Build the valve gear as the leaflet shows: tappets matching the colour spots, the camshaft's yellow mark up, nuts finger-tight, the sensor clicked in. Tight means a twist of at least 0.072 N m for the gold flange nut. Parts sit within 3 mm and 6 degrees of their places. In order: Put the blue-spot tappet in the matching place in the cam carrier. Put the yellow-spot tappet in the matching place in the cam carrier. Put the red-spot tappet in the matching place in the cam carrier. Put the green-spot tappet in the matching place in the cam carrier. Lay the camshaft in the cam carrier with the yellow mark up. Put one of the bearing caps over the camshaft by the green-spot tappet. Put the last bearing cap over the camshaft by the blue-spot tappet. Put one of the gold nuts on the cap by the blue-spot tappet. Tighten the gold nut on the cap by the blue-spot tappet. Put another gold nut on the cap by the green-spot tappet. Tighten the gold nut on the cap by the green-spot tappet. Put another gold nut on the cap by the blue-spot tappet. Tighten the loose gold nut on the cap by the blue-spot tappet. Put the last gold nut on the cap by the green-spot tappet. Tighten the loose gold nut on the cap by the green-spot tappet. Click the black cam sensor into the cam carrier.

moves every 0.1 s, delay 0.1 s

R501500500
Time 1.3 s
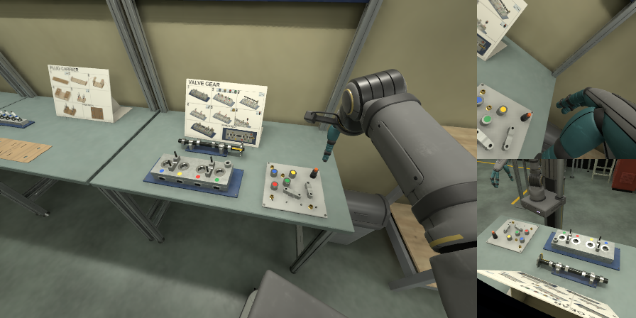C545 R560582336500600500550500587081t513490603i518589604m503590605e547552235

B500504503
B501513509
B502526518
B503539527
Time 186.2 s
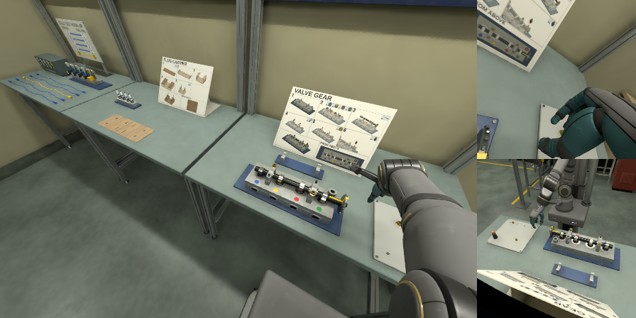C545 R606623322499600499587501549014t513521604i513558605m506537563e545553244

R551516490501474500500
R550519490501474500500
R548522491501475500500
R547525491500475500500
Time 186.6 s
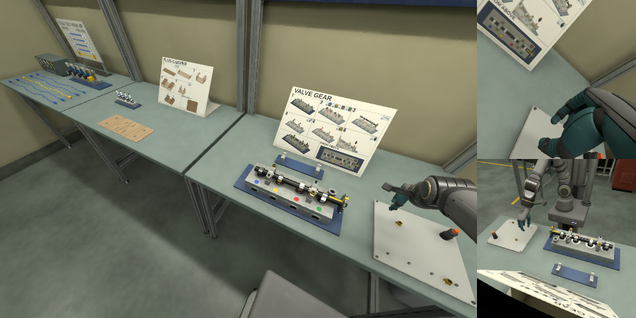C545 R624628319499600500567501574014t513521604i513558605m506537563e569556234

R541529492500476500500
R533533493500478500500
R522529495501483500500
R512519498
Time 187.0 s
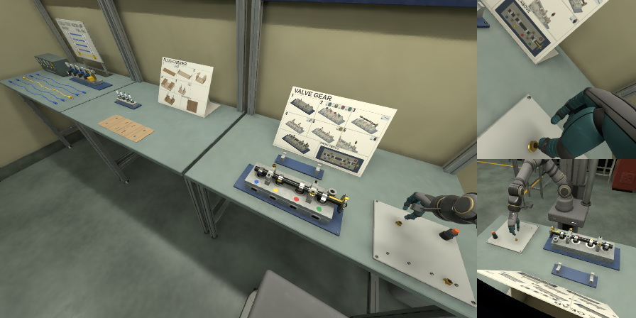C545 R637637316499600499545501589014t513521604i513558605m506537563e589568227

R505509499
R501502500500499499500
hold
hold
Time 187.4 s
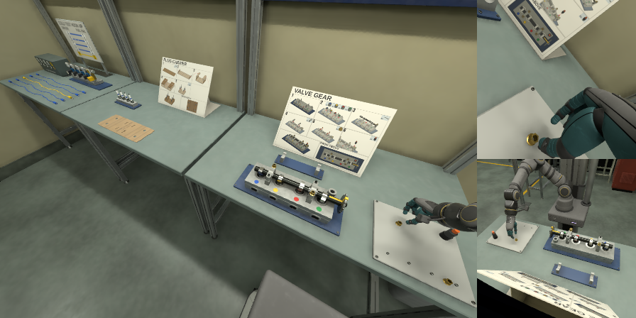C545 R641642315500600500537500593014t513521604i513558605m506537563e594574225

R500510500
R500520499500501500500t500502500i500499500
R499526499t500504500i500496500
R499524499t500504500
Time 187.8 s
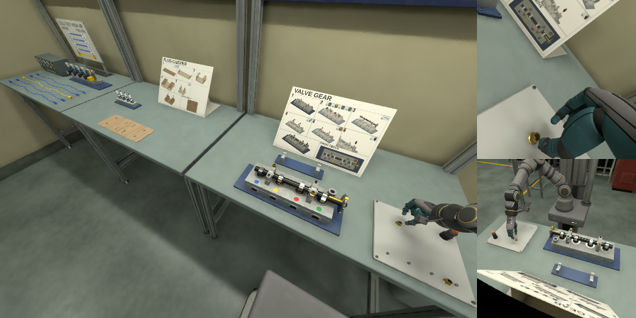C545 R641644315500600500537500593013t513521604i513558605m506537563e595574226

R499516500t500504500i500496500
Rt500503500i500496500
Rt500503500i500496500
Rt500503500i500496500
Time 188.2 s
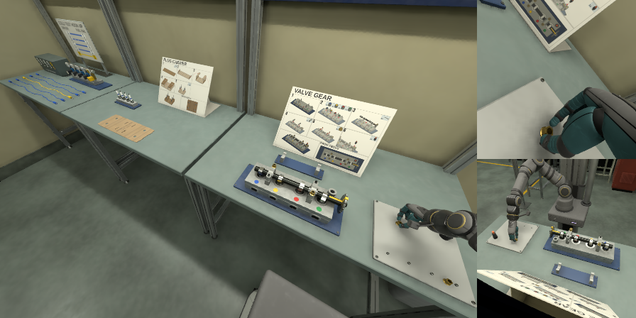C545 R640650315500600500537500593006t513526604i513553605m506537562e596575227

R500500500t500503500i500496500
Rt500499500i500499500
Rt501504499i501495499m500500499
Rt501508498i502492497m500500497
Rt501511496i502490496
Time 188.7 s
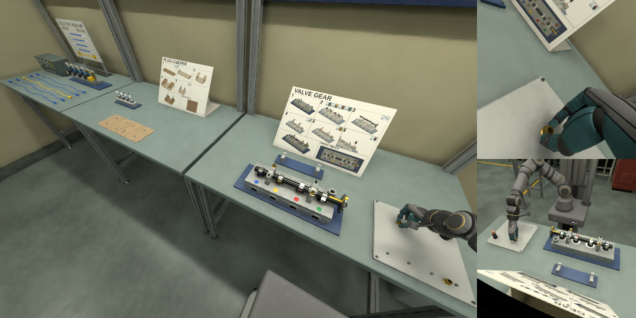C545 R640651315500600500537500593004t513527604i513550606m506537562e596575227

Rm500500497
Rt501511497i501490497m500500497
hold
Rm500500497
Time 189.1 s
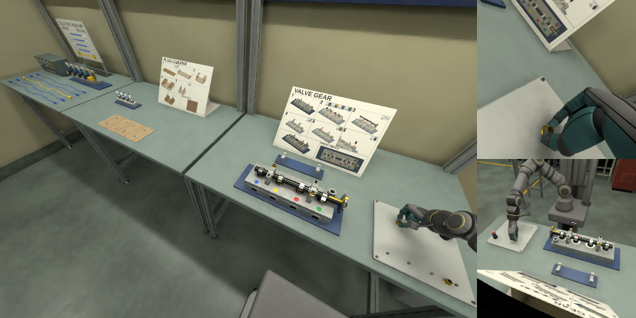C545 R640651315500600500538500593002t513529604i514549605m506537559e596575227

hold
hold
R497490501500498500500m500500498
R492479503500496500500
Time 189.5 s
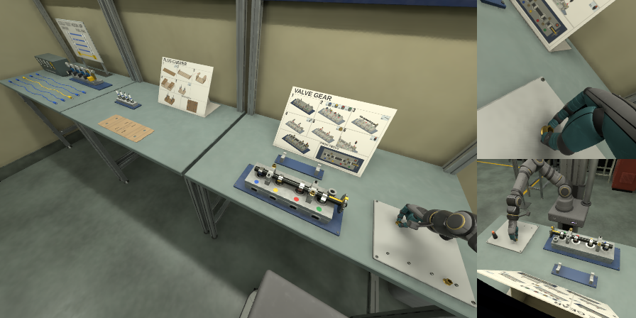C545 R640651315500600500537500593002t513529604i513549605m506537556e596575227

R482467506500491500500
R471460509500487500500m500501498e493495490
R459459513500483500500e493495490
R450460516500480500500
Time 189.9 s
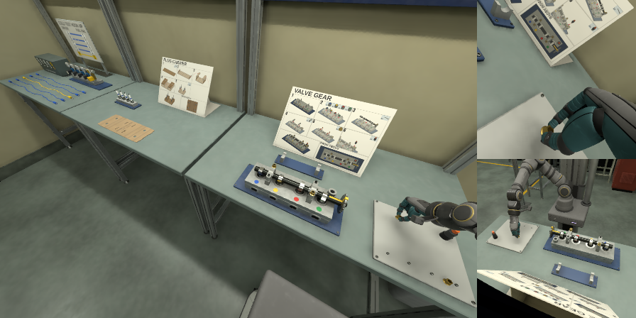C545 R634640317500600500528500596002t513529604i513549605m506538554e594573225

R444463518500479500500
R441466519500478500500
R438469520499478501500
R437472520499478501500
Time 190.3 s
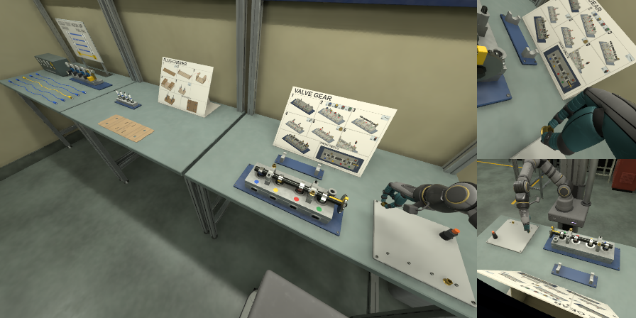C545 R619630322501600500509500600002t513529604i513549605m506538553e591571223

R436475521500478501500
R435477521500478501500
R435480521500478501500
R434481521500478501500e503501522
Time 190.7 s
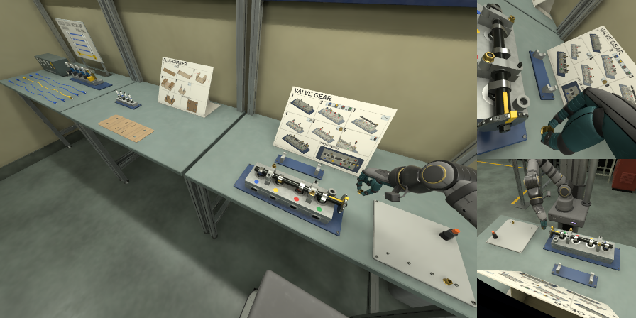C545 R596620329501600500481500598002t513529604i513549605m506538553e591570226

R434483521500478500500e503501526
R434485521500478500500
R434487521500479500500
R433489521500479501500
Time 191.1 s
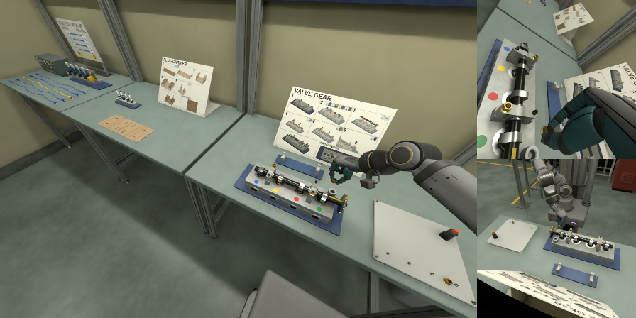C545 R577616335501600500461501592002t513529604i513549605m506538553e591570234

R432492521500479501500
R432495521500478501500
R433499521500478501500
R434503521501478501500
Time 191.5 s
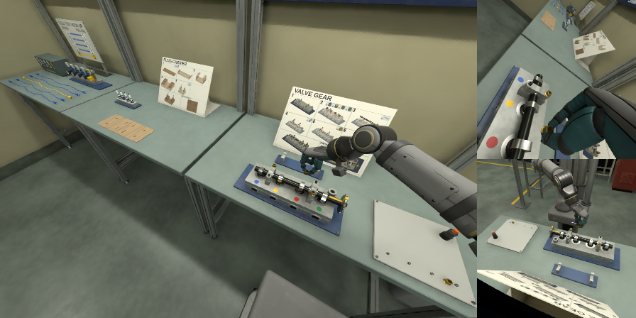C545 R556613342501600499440501580002t513529604i513549605m506538553e590570247

R437511520501479500500
R442519518501480500500e488517546
R456527514500483500500
R470530509500487501500
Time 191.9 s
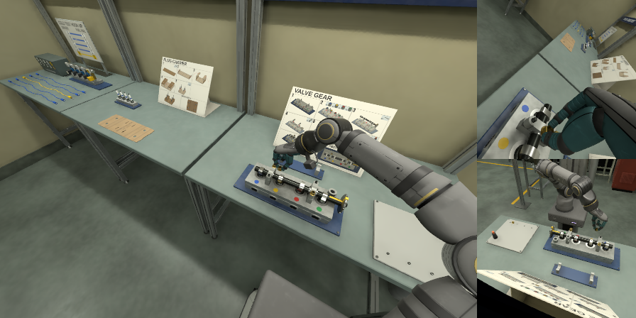C545 R535615349501600500423501564002t513529604i513549605m506538553e586573262

R485523505500492501500
hold
R499504500
R501501499501500500500
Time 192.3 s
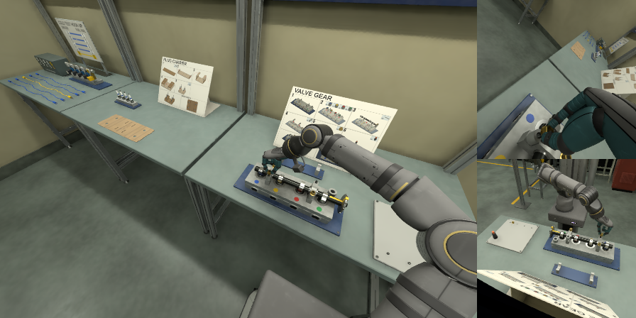C545 R527623352500600499416500554002t513529604i513549605m506538553e585578270

hold
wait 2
R501500500
R501502500
R501504500
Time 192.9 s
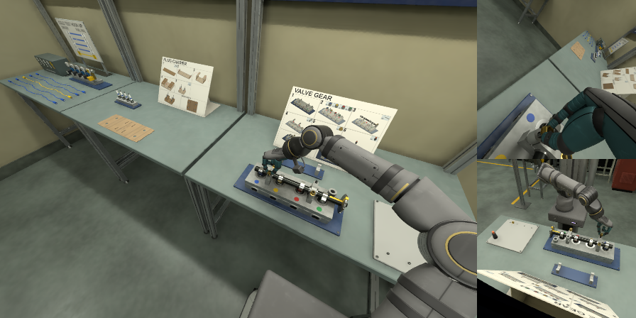C545 R527624351500600500416500554002t513529604i513549605m506538553e585577269

R501505500
R501505500
R501505500
R501504500
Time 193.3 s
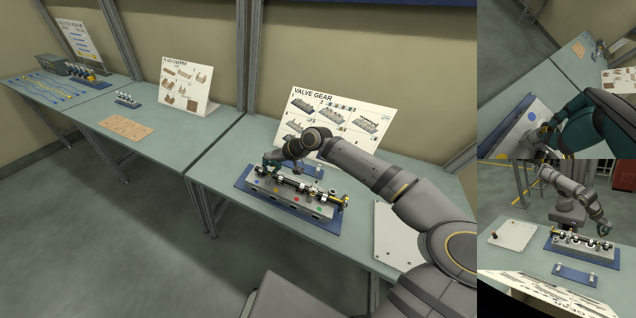C545 R527625352500600500416500554002t513529604i513549605m506538553e585578269

hold
hold
hold
R501500500500507500500t501512496i502488495
R500500500500518500500t501513496i502487495
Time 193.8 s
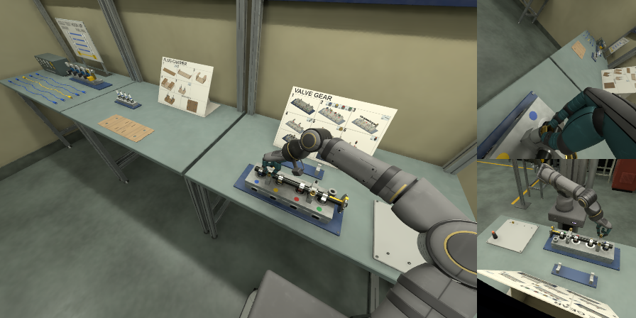C545 R528626352500600500416500554002t513529604i513549605m506538553e586578270

R500500500500537500500
R500501500500555500500
R500502500500567499500
R501502500500573500500t502514495
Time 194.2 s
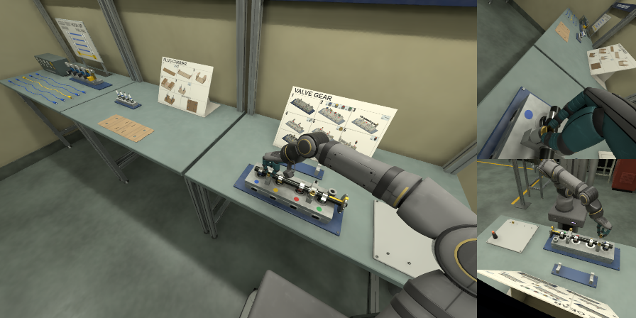C545 R527626352500600500431501572002t513528604i513549605m506538553e579569263

R501500500501574500500
R502497500502575500500
R502497500502575499500e469504519
R502497501502576499500
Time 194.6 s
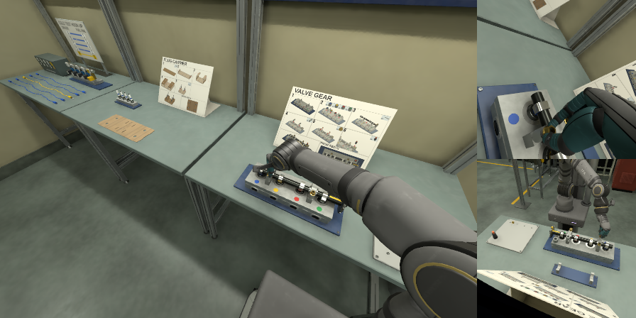C545 R527627352500600498502502600002t511529604i513549605m506538553e555556256

R501498501502576498500
R501498501501575498500
R500499500500570498500t504513496i502489496
R500499499500560498500t503510497i501492497
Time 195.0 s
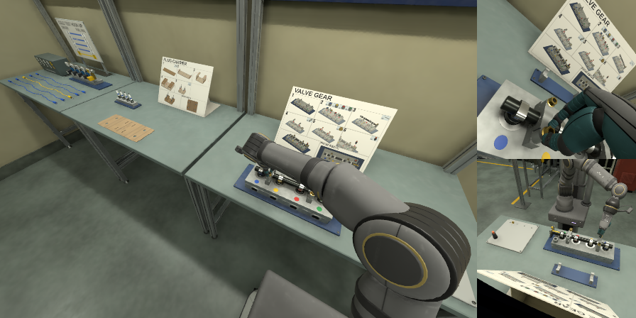C545 R528626352498600500582502558003t511528604i513548605m506538553e549562269

R500499499500534498500t502504499i501497499
R500499499500504498500t500499500i500501500
R501499500499471499500i500501500e513484482
R501499500499447500500t501498500i500501500
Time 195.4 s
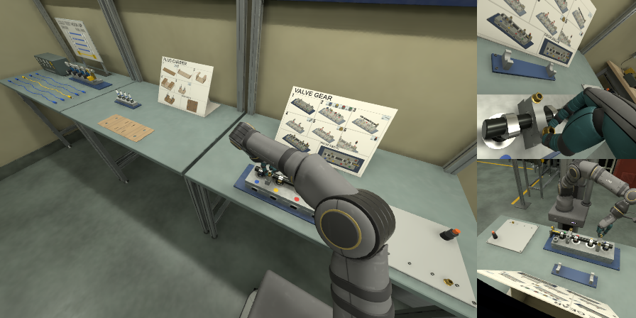C545 R528626352500600501599500514004t511528604i513550605m506538553e543569278

R501500499499433500500t501497500i500502500
R500500498500427500500t501495500i500504500m500500501
R500500498500425500500i499504500m500501503
R500501498500424500500i499504500m500500504e520484459
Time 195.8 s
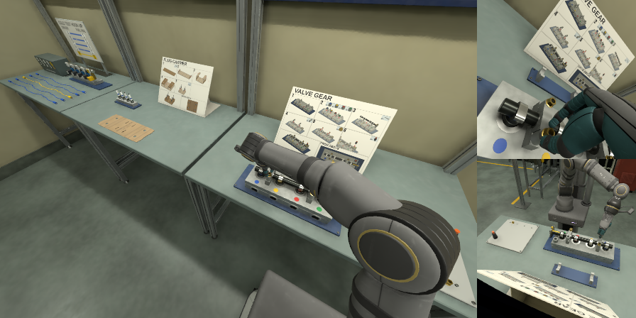C545 R528626352500600500571501570009t512524604i513552605m506538553e550560266

R501501499500424500500t501500500m500499506
R502501500500424501500i500501500m500499504
R502499502501425501500m499500503e574527515
R502496502501425502500
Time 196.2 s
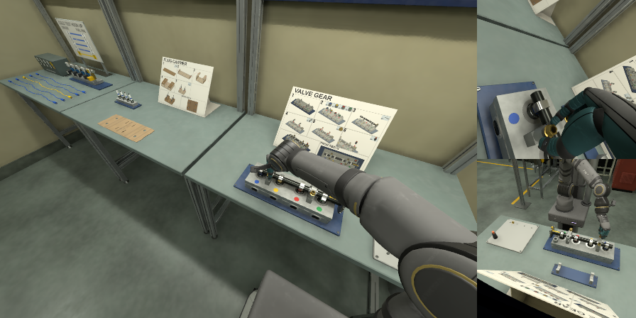C545 R527627351501600498496502600012t513522604i513556605m506537559e558557256

R502494502501424503500m500500502
R502494501501424503500
R502497501500424503500
R502500500500427502500t500503500i500497500m500499502
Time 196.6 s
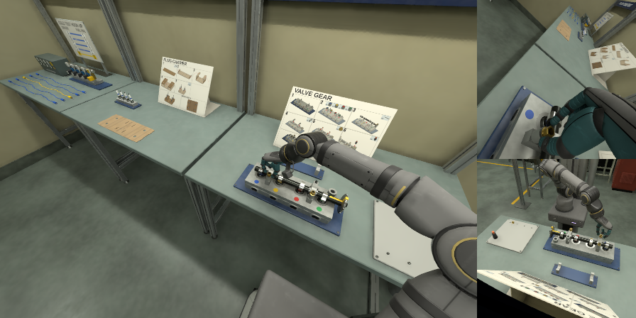C545 R527626351502600500424502565012t513522604i513556605m505537561e582573267

R502502500499443502500t500505500i500495500
R501503499499462502500i500495500
Rt500505500i501494500
R501501499499492500500t500504500i501494500
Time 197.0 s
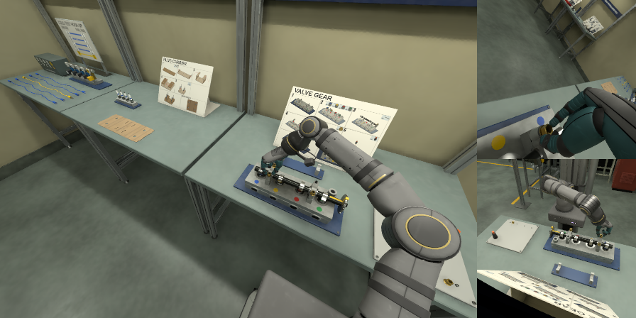C545 R527626352501600501400501507007t513525604i513553606m505536562e582589281

Rt500501500i500498500
Rt501505499i501494498m500500499
Rt501510497i502489496m500500497
Rt501513495i502485494
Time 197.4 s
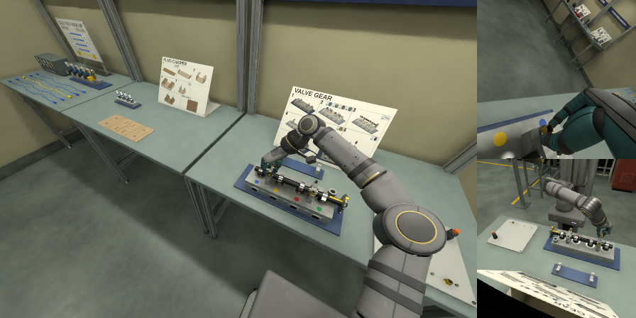C545 R528626352500600500400500495003t513528605i513551606m505536562e581590283

R501500500500512500500m500500497
R501499500500534500500t502513495i503485494m500500497
R501499500500556500500i503486495e519463456
R501499499500569500500i502486495m500500497
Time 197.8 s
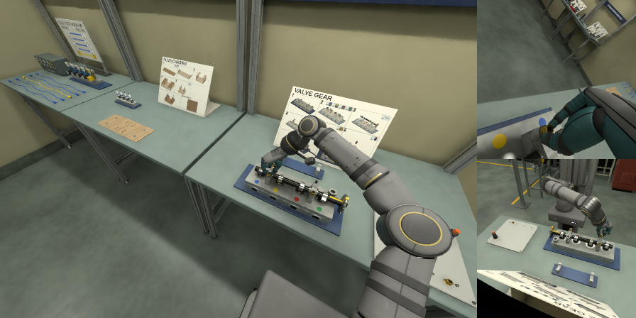C545 R527627352501600500400501506002t513529604i513549605m506536559e583588281

R501500499501574501500
R500501499501575501500
R500502499501575500500m500500498
R500501499500575500500
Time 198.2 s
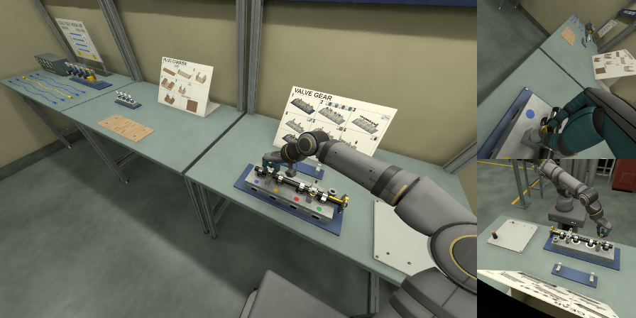C545 R527626352501600499426501567002t513528604i513549605m506537556e580570264

R501500499501575500500
R501498500502575500500t504514496i502487495m500501498
R501498500503575500500
R501498500503576499500e479513534
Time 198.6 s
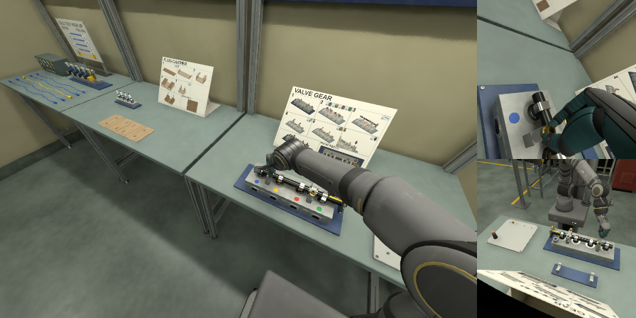C545 R527627352500600497509503600002t511529604i513549605m506537554e555556256

R501498501502576498500
R500498501501576498500
R500499501501570498500
R500499500500561498500
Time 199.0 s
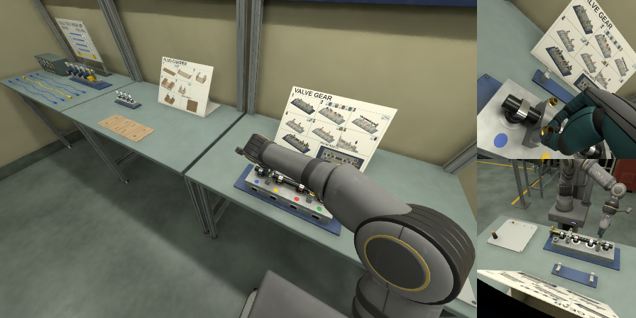C545 R528627352498600499580502561002t512528604i513548605m506538553e549562268

R500499500500541498500t503507498i501494498
R500499500500515499500t501500500i500499500
R500499500500484499500t501499500i500501500
R501499500500457500500t501498500i500501500
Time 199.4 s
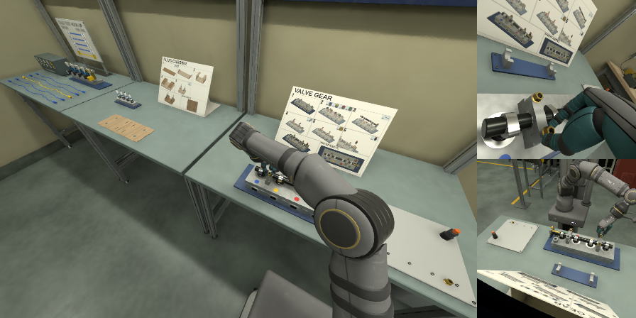C545 R528627352500600500599500512003t511528604i513550606m506538553e543570279

R501499500500438500500t501498500i500502499e524467456
R501499499500429500500t500497500
R501499498500426500500t500495500i499505500m500500502
R500500498500425500500t501496500m500499506
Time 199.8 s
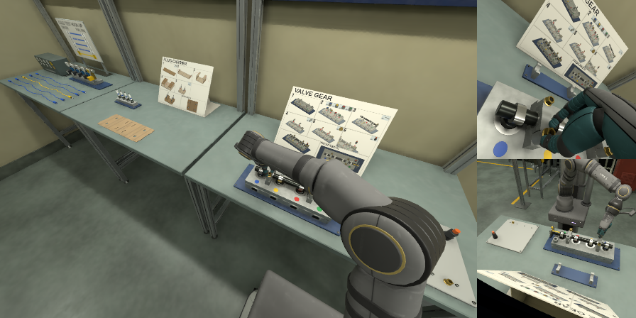C545 R528627352500600499578501563007t512525605i513551605m506538553e549561268

R500500498500425501500t501498500m500500505
R501501500500426501500t501500500m500500502e535498484
R501500501501427501500t500501500m500499503
R502497502502427502500m500500504
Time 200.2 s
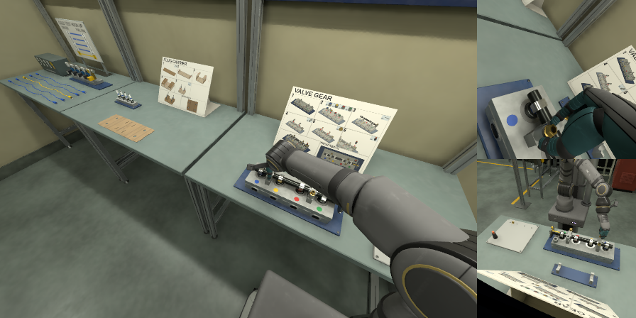C545 R527627351501600498506502600012t513521605i512556605m506537558e555556256

R502496502501426503500i500501500m500499503
R502495502501425503500m500500502e577569546
R503495502500424503500m499500502
R503498501500424502500
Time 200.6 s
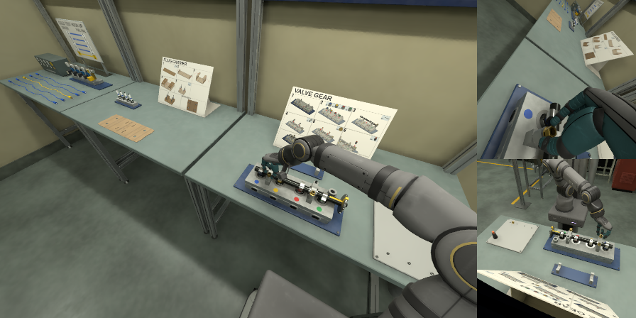C545 R527627351502600499432502573011t513522605i512556605m506536561e578568264

R502500500499433502500t500505500i500494500
R501502499499451502500
R501502499499471501500t500505500i501494500
R501501499499486501500t500505500i501494500
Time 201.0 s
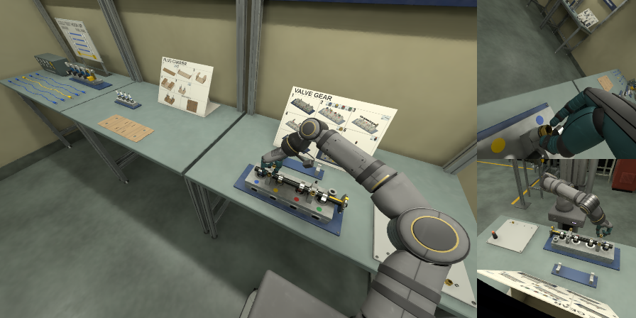C545 R527626352500600501400500507007t513525605i513553606m505536563e583587280

Rt500505500i500498500
Rt501504498i501495498m500500499
Rt501508497i501490496m500500498
Rt501511496i502487495m501500497
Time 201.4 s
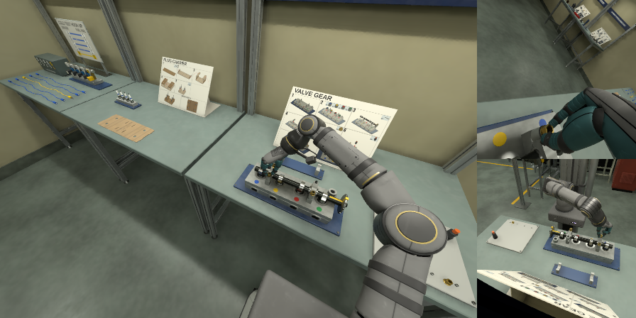C545 R527627352500600500400500495003t512528605i513551606m505536563e581590283

R501500499
Rt501512496i502488496m500500497
R501500500500511500500t502512496m500500497
R501499500500532499500
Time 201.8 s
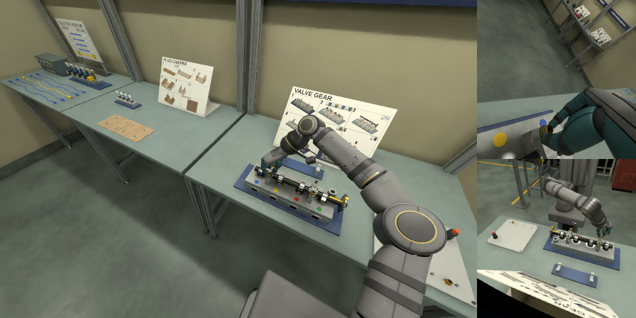C545 R527627351500600500400500495002t512528604i513549605m506537560e581590283

R501499500500554499500m500500497e517463458
R501499499500568500500
R501500499500573501500t501513496i502487495m500500497
R500501499501574501500
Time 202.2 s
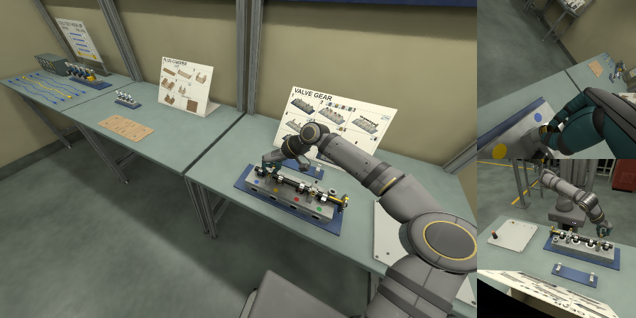C545 R527627352501600500408501540002t513528604i513549605m505537556e585581273

R500502499500574500500m500500498
R501501499501573500500m500501498
R501500499501573500500
R501498499502573500500
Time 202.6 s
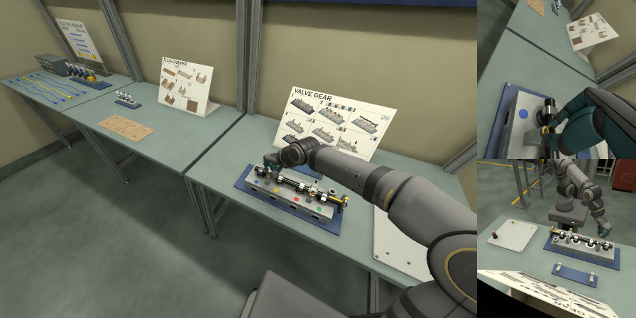C545 R527627352501600498466502594002t511528604i513548605m506537554e566560259

R501498500502574499500
R501498501502575499500t504513496
R501498501502576498500e483521545
R501498501502576498500
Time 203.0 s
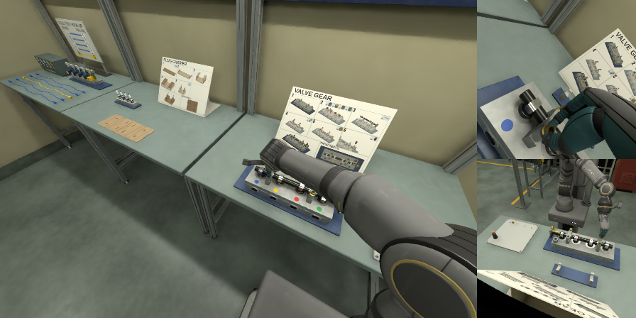C545 R528627351499600498544502590002t511529604i513549605m506538553e551557259

R500498501501572498500
R500499500500563498500
R500499500500546498500t503508498i501493498
R500499500500520498500t501501500i500499500
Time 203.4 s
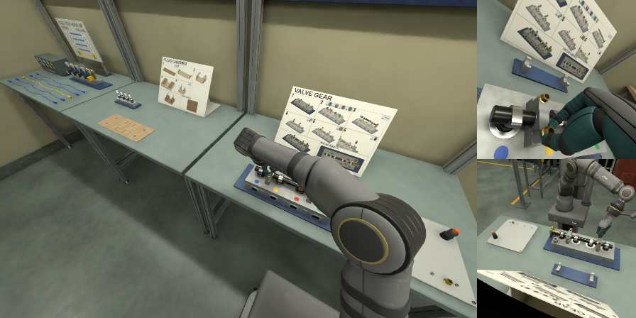C545 R528627352499600500595501531002t511528604i513549605m506538553e545566275

R500499500500491499500t501499500i500501500
R501499500500462500500t501498500i500501500
R501499500500441500500t501498500i500502500
R501499499500430500500t501497500i500502500
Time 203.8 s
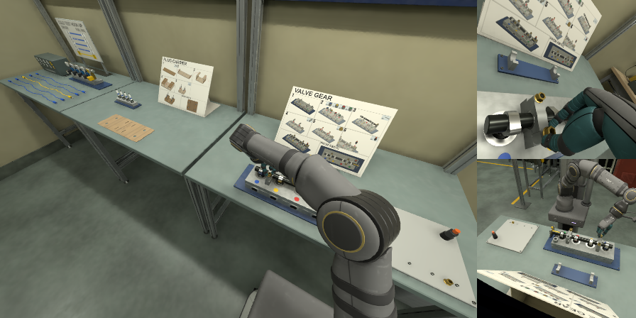C545 R528627352500600500597500526005t511526605i513551605m506538553e544567276

R500499498500426500500t501496500i500504500m500499502e522471448
R500500498500425500500i500504500m500500504
R500500498500425500500m500499507
R501500499500426500500
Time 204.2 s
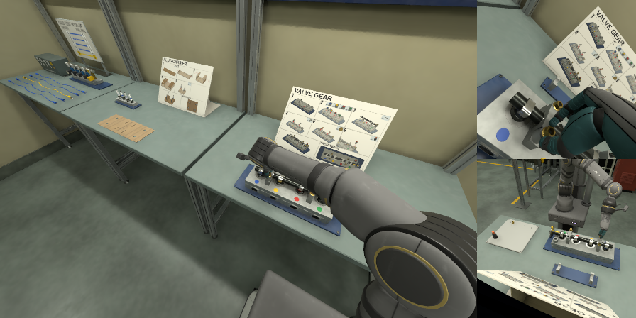C545 R527627352500600499550501587010t512523605i513554605m506537555e551558260

R501500501501427501500t500501500m500501503e551509500
R502498502501427502500m500500502
R502497502501426502500i499501500m500500502
R502495502501425503500
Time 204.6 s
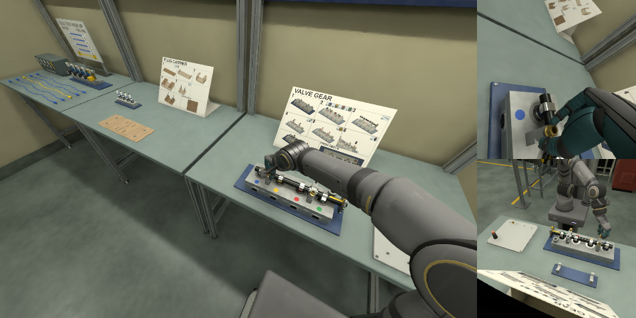C545 R527628351502600498471502596011t512522605i513555605m506537560e563558257

R502494502501424503500m500500502
R503497501500424503500
R502500501499429502500t500505500i500496500
R502502500499447502500t501506500i501495500
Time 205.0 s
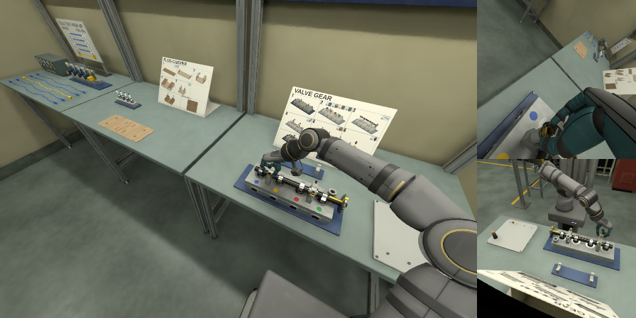C545 R527626352501600501410501544011t512523605i512556605m506537562e584578271

R501502499499466501500i501494500
Rt500506500i501494500
Rt500501500i500497500
Rt500505498i500495498m500500499
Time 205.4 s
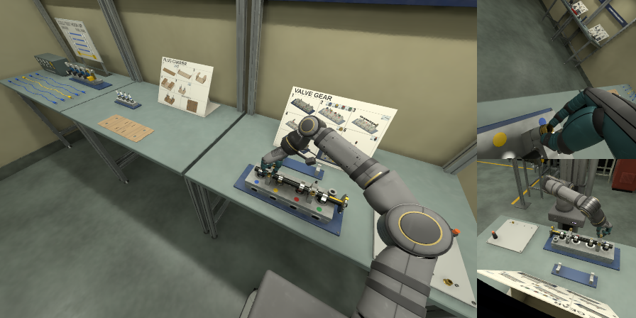C545 R527627352500600501400500497004t513528605i513552606m506537562e581589282

Rt501509497i501491497m500500497
Rt502511496i502490496
Ri502490497m500500497
Rm500500497
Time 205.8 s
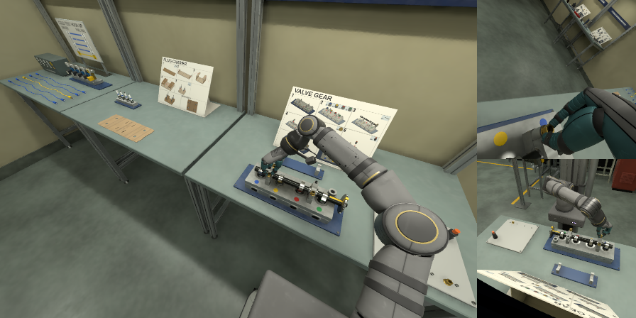C545 R528627352500600500400500496002t512529604i513551605m506537560e580589283

Rt501507498i501493498
R501499499t501506498i500494498m500500497
hold
Rm500500498
R501499499
